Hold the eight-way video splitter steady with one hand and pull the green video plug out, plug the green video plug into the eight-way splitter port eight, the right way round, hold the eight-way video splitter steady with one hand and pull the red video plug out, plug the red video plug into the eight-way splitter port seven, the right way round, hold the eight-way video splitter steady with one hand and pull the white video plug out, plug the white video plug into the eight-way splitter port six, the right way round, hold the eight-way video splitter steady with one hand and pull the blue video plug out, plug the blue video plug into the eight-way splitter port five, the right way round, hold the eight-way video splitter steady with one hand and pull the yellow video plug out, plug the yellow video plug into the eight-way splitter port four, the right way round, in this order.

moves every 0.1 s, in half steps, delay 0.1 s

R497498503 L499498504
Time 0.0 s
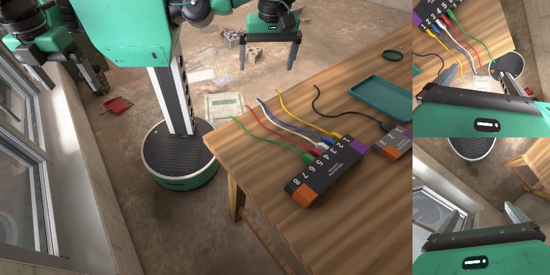C552 R416573350500600501599500488110e329531379 L533586374500600501401500512110e582543452

L503502495500504500500
L513510483500508500500
L524520465500514500500
L534530451500520500500
L540538440498524499500
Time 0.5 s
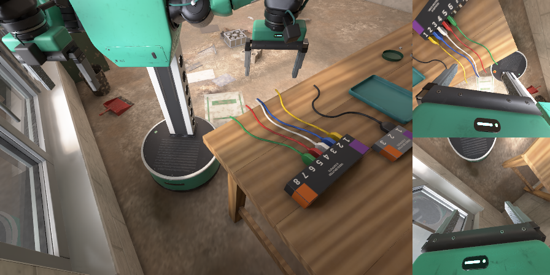C552 R416573350500600501599500488110e329531379 L537590368500600501402499520110e583545449

L546544434498528499500
L549546430499530498500
L549548430499528498500
L549550432498528499500e495644424
L549552432498530499500e486622434
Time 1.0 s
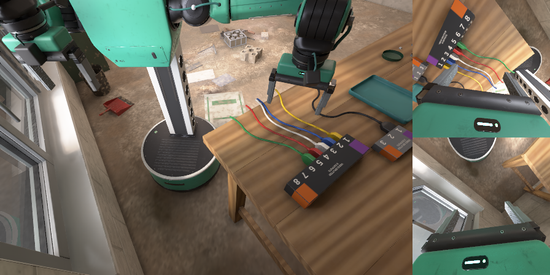C552 R416573350500600501599500488110e329531379 L551603349499600501411499545110e586565434

L544552433499530498500e482582444
R497498503 L544554435499530498500
L542558436499530498500
L541564438499530498500
L537564448499526498500
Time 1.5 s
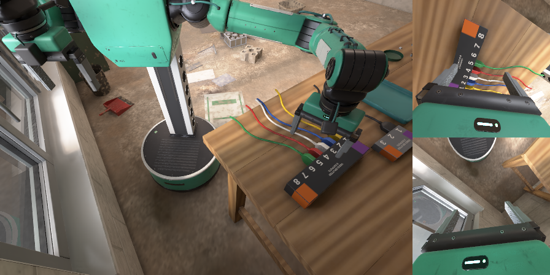C552 R416573350500600501599500488110e329531379 L563619331499600501427499569110e581589420

L529558460499522498500
L517548474496518499500
L508536486496514499500
L503524495499508498500
L502514501
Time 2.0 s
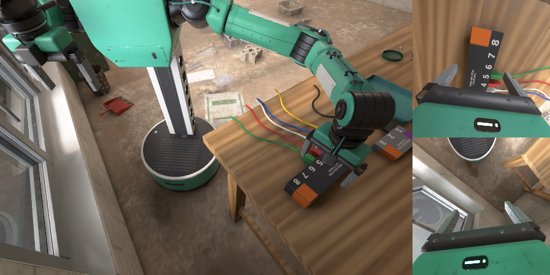C552 R416573350500600501599500488110e329531379 L569633322500600500440500580110e577596413

L499506502
hold
L498498501
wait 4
L499496504
L497494505
L497494505
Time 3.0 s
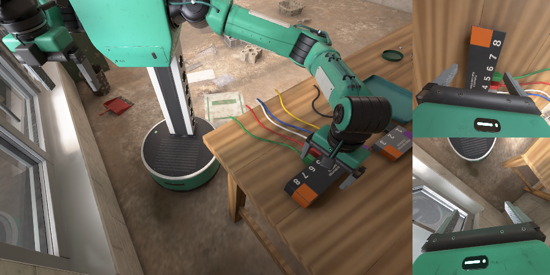C552 R416573350500600501599500488110e329531379 L570635322500600500441500581110e577597413

hold
hold
L496510501499502502500
L494524498
L496536499
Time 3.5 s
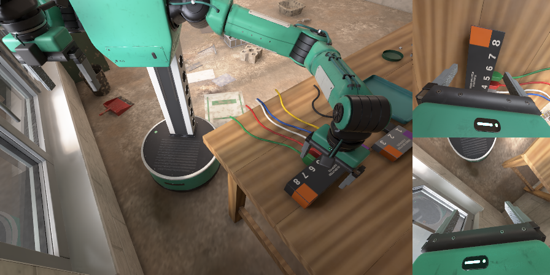C552 R416573350500600501599500488110e329531379 L569636322499600500441500581110e577598414

L498544499
L499542502
L499536504
L499522504
L497512503
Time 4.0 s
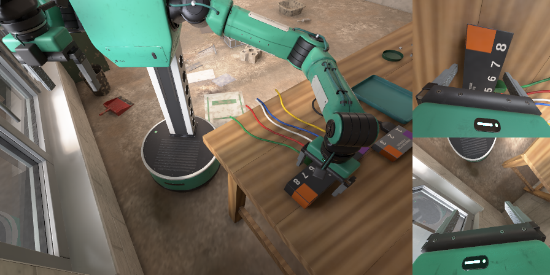C552 R416573350500600501599500488110e329531379 L569647322499600500441500581110e576600415

L498502501
hold
L499496502500500500460
L499496502500500500460
L499496502498500499460
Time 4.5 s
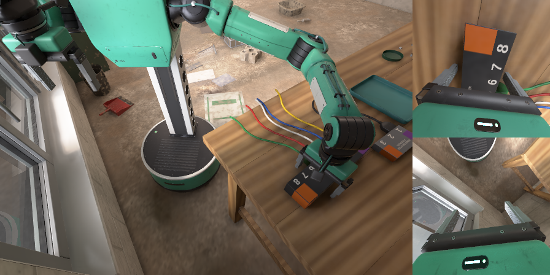C552 R416573350500600501599500488110e329531379 L569649322499600500441500581102e576601415

L498496501498500499460
L497498503500500500490
L497498503500500500490
L497498503498500499490
hold
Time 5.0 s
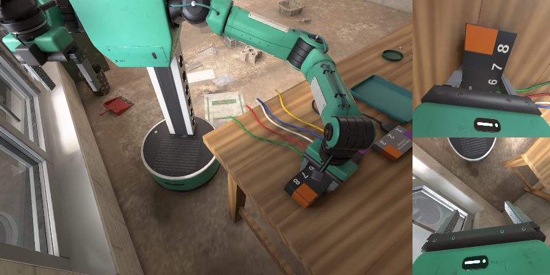C552 R416574350500600501599500488110e329531379 L569649322499600500441500581075e576601415

hold
L497498503500500500500
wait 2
R508504502503504497500 L493496504500504500500
R518512503506510493496 L488494507500510500500
R531520502507518489500 L479494509500518500500
R539526500510522486492 L470494513500524500500
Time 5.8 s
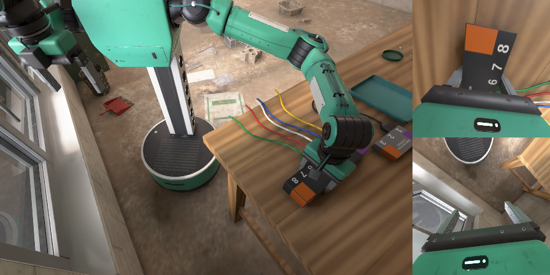C552 R420575350503600504599498483106e330532378 L568649322500600500444500583075e576601415

R546532500512526485500 L461494515498532499500
R552534499515528483497 L456494517500536500500
R556534500515528481500 L456494517500536500500
R556536500513528481496 L458494518500534500500
R554534500513528481500e519534484 L458494520500534500500
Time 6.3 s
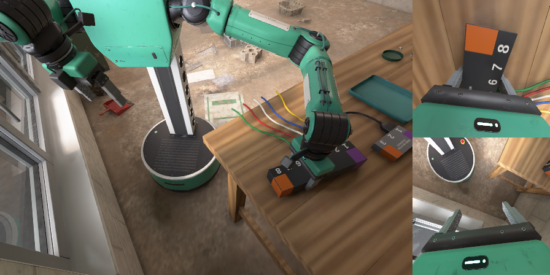C552 R434585349520597514590487458095e335541373 L558649326500600500470500595075e578600417

R554534498515530481497e516536486 L455494521498536501500
R554534498515530481500e519538484 L456494519499536502500
R554534498513528481496 L458494518500536500500
R553534495513528481500 L458492518499536502500
R552534497513530481496 L459494522500536500500
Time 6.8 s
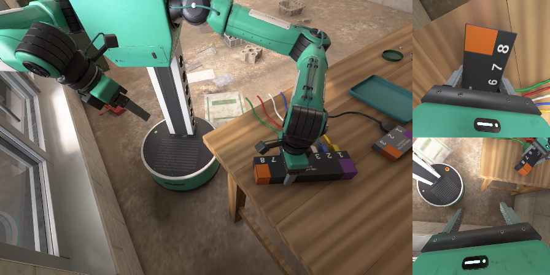C552 R450595348540590519572482433088e339550369 L547649331500600500501500600075e578598419

R552534497513530481500 L459494520500534500500
R554534498515528481497 L459494520500536500500
R553536495515528481500 L458494518500536500500
R552534493513530483496 L460494518500534500500
R551534495513530483500 L460494518500536500500
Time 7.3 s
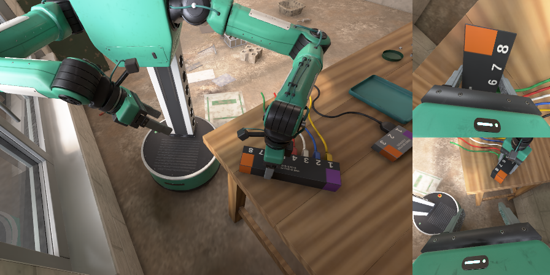C552 R465605346560579517547483413077e343562367 L537649336500600500531500595075e578599419

R550534497513528481497e522534493 L460494518499538502500
R551536495513528481500 L462494519500536500500
R552536493513530481500 L464494518500534500500
R549538494515530481500 L462494519500538500500
R545536493513528483500 L461494517499538502500
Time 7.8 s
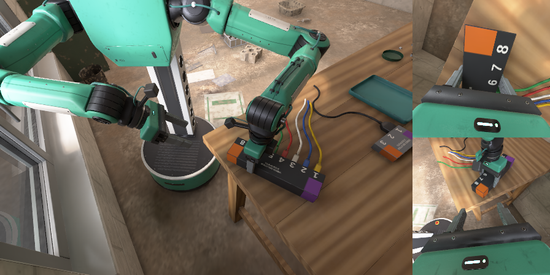C552 R480615344575565508519490402074e349571365 L528649340500600500559500581075e578599418

R538534496512526485500 L462494517500536500500
R530528497510522486500 L467494514500534500500
R521522499507516489500 L470494513500530500500
R513516499504510493500 L475494510499526502500
R506512500501506496500 L481496508500520500500
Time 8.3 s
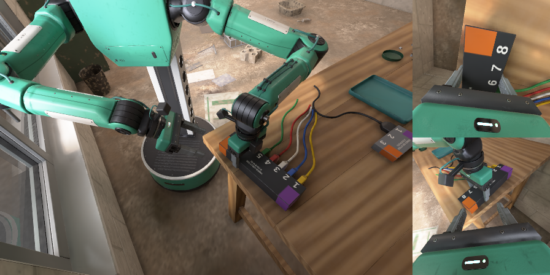C552 R490624342583555498498500400074e354577365 L519649343500600500579500561075e577601416

R501508502 L486498505500514500500
R499502502
R499500504500500500500
hold
hold
hold
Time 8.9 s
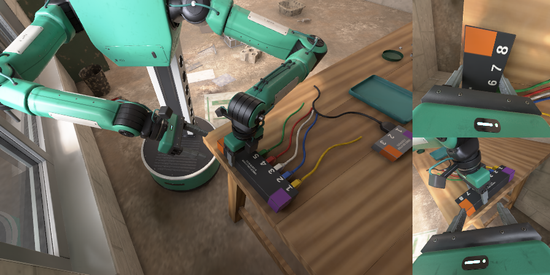C552 R490626342584555497496500400074e355577365 L517649344500600500583500555075e576602416

hold
R497496503
R495494505
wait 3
L497498503500504500535
hold
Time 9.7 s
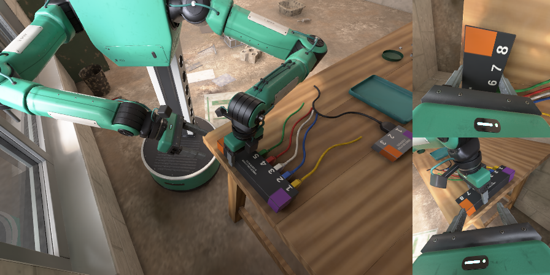C552 R490625342584555497497500400074e355577365 L517649344500600500583500555075e576602416

L499498502500502500500
hold
L501490502
L499472504
L497452503
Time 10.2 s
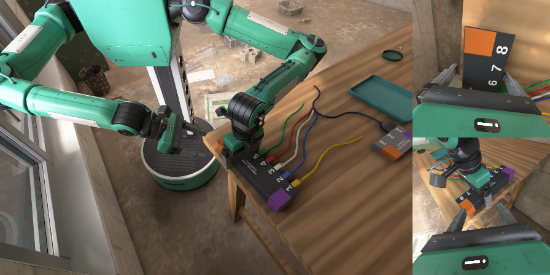C552 R490625342584555497496500400074e355577365 L517648344499600501584500554110e576602416

L498438501
L501444502500496500496
L503468503501492502500
L507488506500484506493
L511496507502476509500
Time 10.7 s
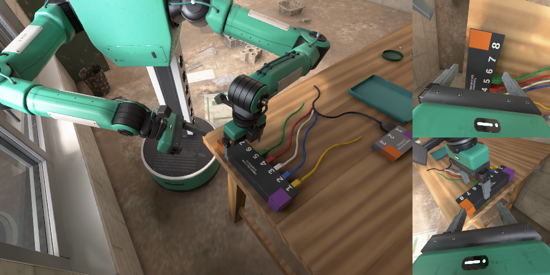C552 R490625342584555497497500400074e355577365 L518636344499600501583501556106e577598414

L513494507501472511490
L514494508503468513500
L515494506503464513491
L515492506503464513500
L516492508503464513491
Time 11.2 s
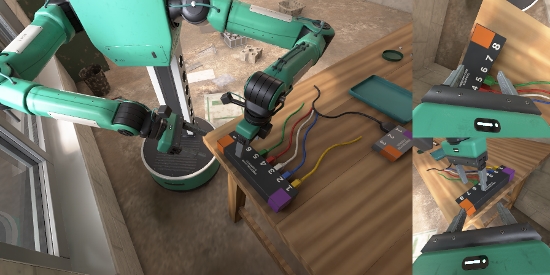C552 R490625342584555497497500400074e355577365 L522635345488599501563507577080e581592421

L518492509503464513500
L517494507503464513490
L517494507501464513500
L517494507501464513491
L517492507503464513500
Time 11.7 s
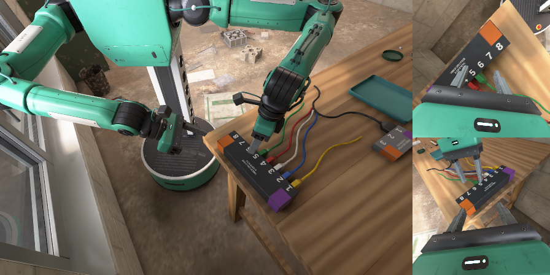C552 R490625342584555497497500400074e355577365 L527634347475597496529511595052e585573432

L517492507503464513490
L517494507503466513500e500440525
R508498502e513502499 L519494505503464513491
R528500503e532500498 L519494505503464513500
R551502503 L519496505501464513491
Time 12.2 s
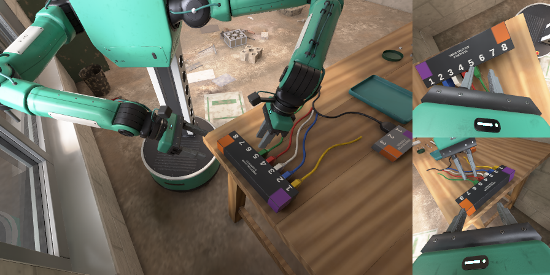C552 R491626342584555497496500400074e355577365 L532633348466594490497510599033e585557437

R574510503500498500500 L517498505500464515500
R586508502 L518496503502464515500
R586512502500498500500 L519500505503464513500
R572512502 L518502503501468511500
R553512504 L512504501501472511500
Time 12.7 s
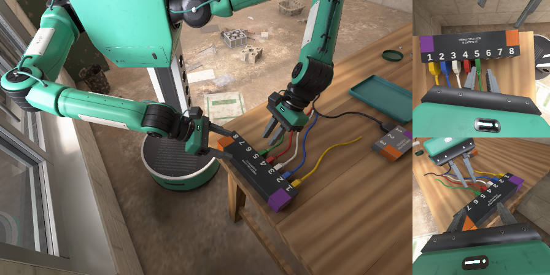C552 R511628342584555499498500400074e375582365 L537633348460589479462505592024e583547443

R532508502 L506506502502476509497
R516506502 L502506501500482506500
R506504502 L498506499501490504497
R501502502 L496506499
R499500502 L496506501
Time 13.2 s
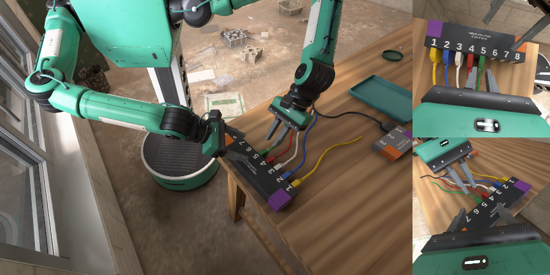C552 R520631342584555499498500400074e385586368 L539635348458586472444500583021e583545444

L498502501
hold
hold
R500518500500498500500 L492510498500498500500
R503536497 L487522495
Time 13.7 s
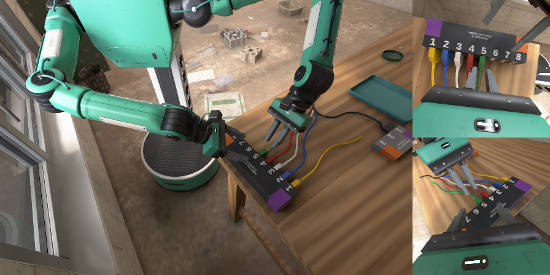C552 R520631342584555499499500400074e385586368 L539636348458586472444500583021e583545444

R503534497 L484530490
R500520500 L482530489
R498516501 L481530493
R497518503 L483526493
R497524503 L489520495
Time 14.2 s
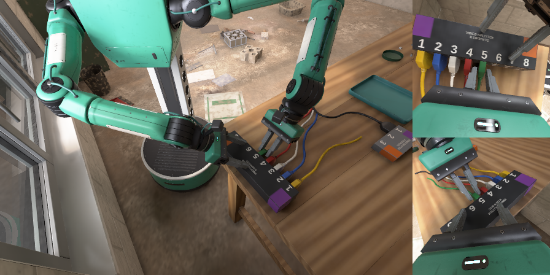C552 R521638341584554499499500400074e386592369 L535645345458586471443500582021e585553439

R498532501 L495514497
L497508497
hold
hold
L500498500502500501479
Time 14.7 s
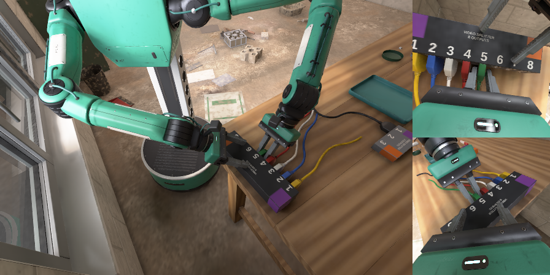C552 R521638341586551499499500400074e386595370 L533648344458586471443500582021e585558437

hold
hold
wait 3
R494536500 L507498506
R492538500 L513498512
L520496518501500498500
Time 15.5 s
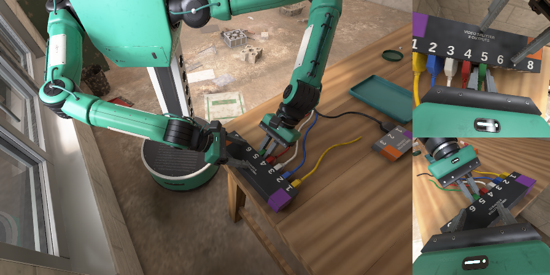C552 R521638341586551499499500400074e386596370 L533648344458586472443499582014e585558437

L522498520e496468507
L513498528
L494498531
R498538499 L470498544
R499538502 L453500560
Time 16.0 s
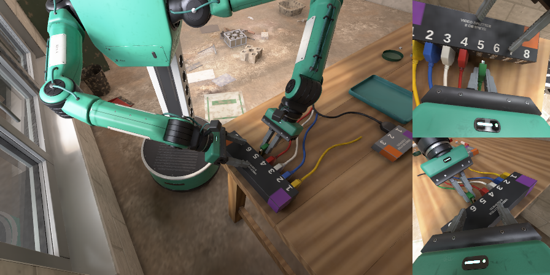C552 R521638342586551499499500400074e386596370 L536647350459587472443500582014e584550440

R501538504 L449500567
R501538504 L451500562
L462500544
L477500525
L489500510
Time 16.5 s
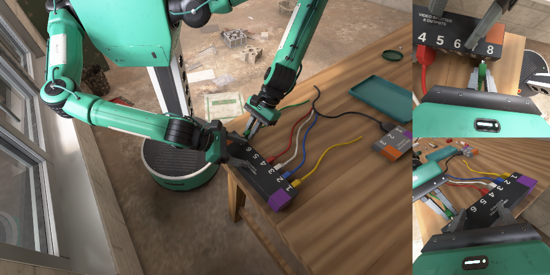C552 R521638342586551499499500400074e387596370 L523647366459587472443500582014e581538442

L496500501
hold
hold
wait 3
L501502498
L501502496
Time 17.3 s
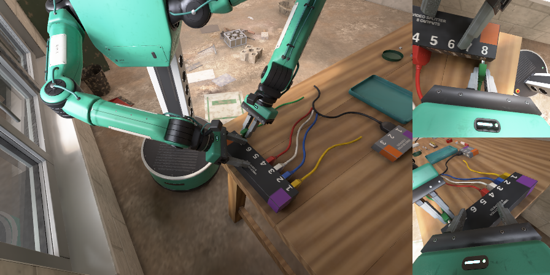C552 R521638342586551499499500400074e387596370 L522647367459587472443500582014e581538441

hold
hold
L497500497
L491500496
L489500493
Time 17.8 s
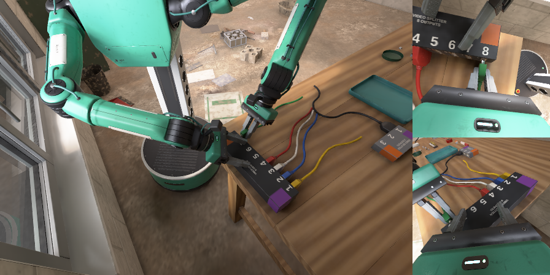C552 R521638342586551499499500400074e387596370 L522648366459587472443500582014e581538441

L488500491
L488500491
L484500490e501506488
Le501504490
R494538498
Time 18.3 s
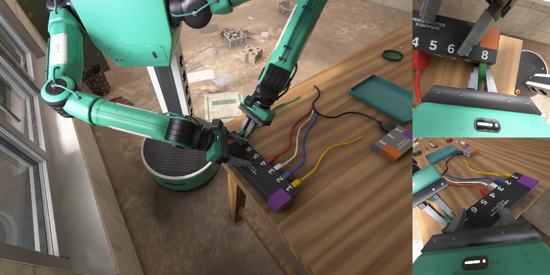C552 R522638342586551499499500400074e387596370 L520648365460587472443500582014e581539439

hold
R498538501
hold
L487500493
L484500490
L483500487
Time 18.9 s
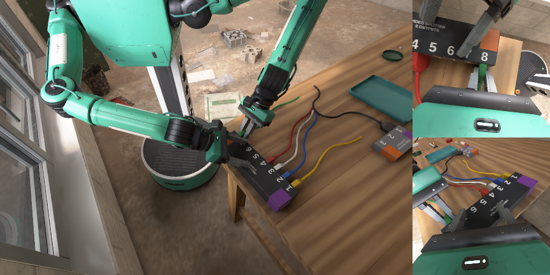C552 R522638342586551499499500400074e387596370 L520648365459587472443500582014e581539438

hold
R496538501
R496538499 L486502490
R494538498 L491500494
R491538496 L497500497
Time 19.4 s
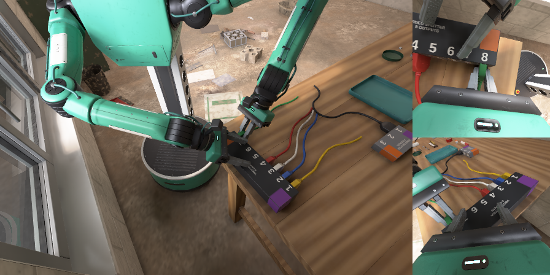C552 R522638342586551499499500400074e387596370 L519648364459587472443500582014e581539437

R491538496 L498500499
R494538498 L498500499
hold
R498538501
R498538501 L500500500
hold
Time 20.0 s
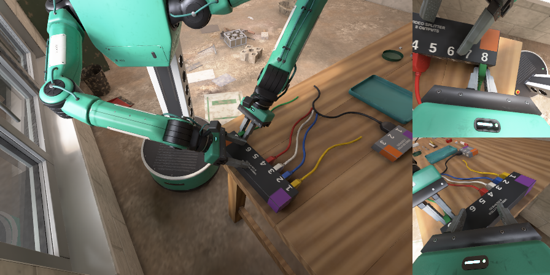C552 R521638341586551499499500400074e386596370 L519648364459587472443500582014e581539438

R496538501
hold
hold
L500500500499500502510
R498538501 L500500500499500502508
hold
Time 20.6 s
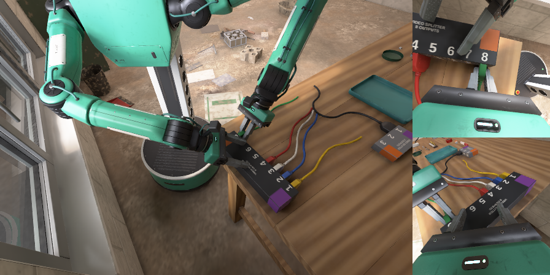C552 R521638341586551499499500400074e386596370 L519648364459587472443499582023e581539438

hold
L502494501
L509482504
L514470510
L517464513
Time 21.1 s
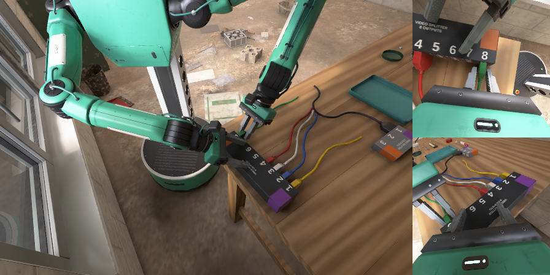C552 R521638341586551499499500400074e386596370 L521645365458586472443499582022e581538440

L523468498
L534480472
L546490444
L555496425e516546479
L557500418
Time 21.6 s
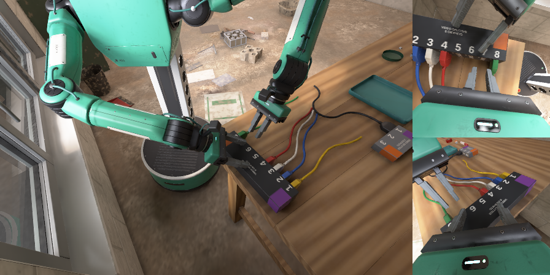C552 R521638341586551499499500400074e386596370 L530639358458586472443499582022e581538446

L555504417
L543506431
L525510453
L511508474
L504504491501498498500
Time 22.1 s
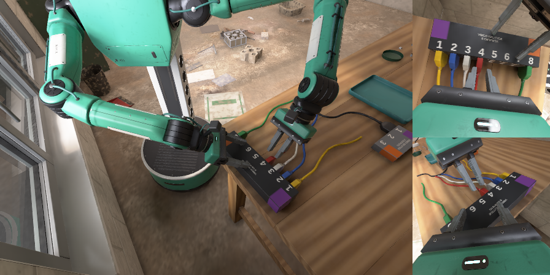C552 R521638341586551499499500400074e386596370 L541640340458586472443499582022e585554438

hold
hold
hold
L495512495
L490524491
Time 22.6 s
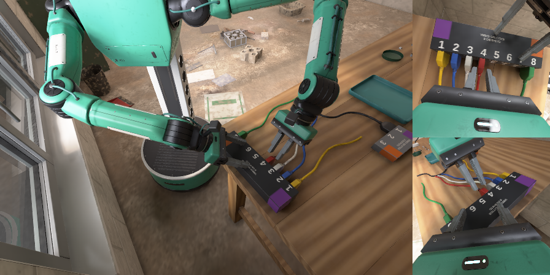C552 R521638341586551499499500400074e386596370 L541641340459587472443499582022e585556438

L488528491
L488526491
L489520493
L493514496
hold
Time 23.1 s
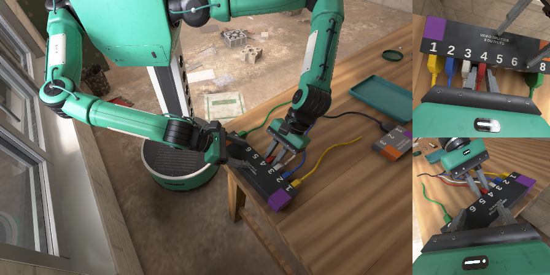C552 R521638341586551499499500400074e386596370 L538647338459587472443499582022e586563435

hold
L501502498500500500478
hold
hold
hold
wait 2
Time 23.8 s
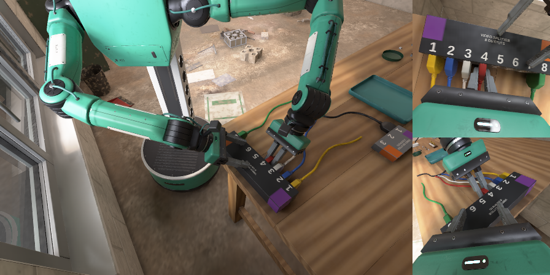C552 R521638341586551499499500400074e386596370 L538648337459587472443499582014e586565435

L507500506
R494538498 L514500510
L521500514500500500500
R495538503 L524500519
R500538506 L518500527
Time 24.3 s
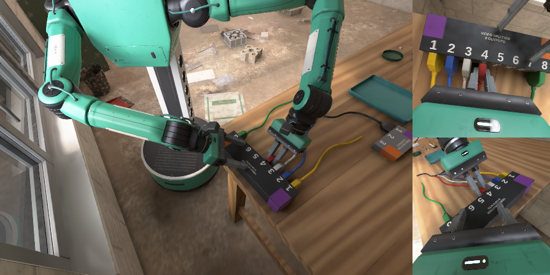C552 R520638341586551499499500400074e386596370 L541648339458586471443500582014e585560436

L496500532
R498538501 L470500544
R498538501 L451500560
R501538504 L447500567
R501538504 L450500563
